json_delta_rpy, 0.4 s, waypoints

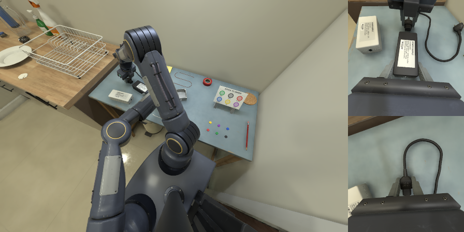R 609 -395 23, 34 -1 -94, -5 -100 0, 29. L 428 -388 22, 74 -3 -67, -5 -100 0, 60. Camera 9 -58 610, 26 -40 -88, -84 -55 0

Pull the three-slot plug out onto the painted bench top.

{"right": {"position": {"x": 4.2, "y": 0.2, "z": -4.7}, "rotation": {"roll": 0.1, "pitch": 0.0, "yaw": 0.4}, "grip": 0.01}, "left": {"position": {"x": 0.4, "y": 0.2, "z": -0.1}, "rotation": {"roll": -0.1, "pitch": 0.1, "yaw": 0.2}, "grip": 0.45}}
